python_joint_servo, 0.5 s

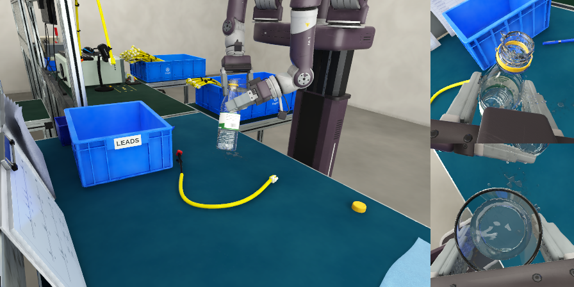R joints -27 25 58 83 105 16 35, 387 43 186, 15 38 -91, 93 -37 0, 81. L joints 13 54 46 90 -42 -70 -33, 490 141 172, 75 -48 -46, -65 -65 -38, 57. Torso joints 873. Camera 1021 817 425, -53 -75 -40, -83 56 3
right.servo_j([-0.464, 0.431, 1.016, 1.452, 1.841, 0.287, 0.606])
right.gripper.move(0.081)
left.servo_j([0.221, 0.947, 0.795, 1.573, -0.739, -1.224, -0.577])
left.gripper.move(0.057)
torso.move(0.873)

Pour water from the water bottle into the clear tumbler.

right.servo_j([-0.417, 0.491, 1.434, 1.070, 2.143, 0.420, 0.258])
right.gripper.move(0.071)
left.servo_j([0.220, 0.947, 0.796, 1.573, -0.737, -1.226, -0.579])
left.gripper.move(0.045)
